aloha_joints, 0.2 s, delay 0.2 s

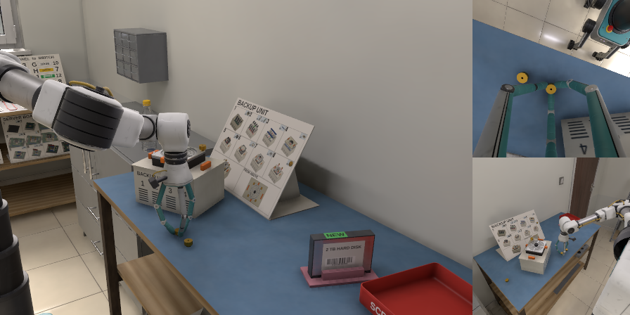R joints 71 71 -97 123 69 -72 -24, 440 -333 834, 0 0 -100, 17 99 0, 16, tips 0 -15 199, 13 6 199, -12 7 199. Torso joints 412. Base. Camera -35 -1371 1463, 50 79 -35, 85 -53 1
[1.241, 1.234, -1.697, 2.154, 1.212, -1.264, -0.417, 0.09, 0.000, -0.015, 0.199, 0.013, 0.006, 0.199, -0.012, 0.007, 0.199, 0.412, 0.000, 0.000, 0.000]

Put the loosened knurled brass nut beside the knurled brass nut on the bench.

[1.269, 1.248, -1.675, 2.180, 1.247, -1.301, -0.410, 0.13, 0.000, -0.018, 0.199, 0.016, 0.008, 0.199, -0.016, 0.009, 0.199, 0.412, 0.000, 0.000, 0.000]
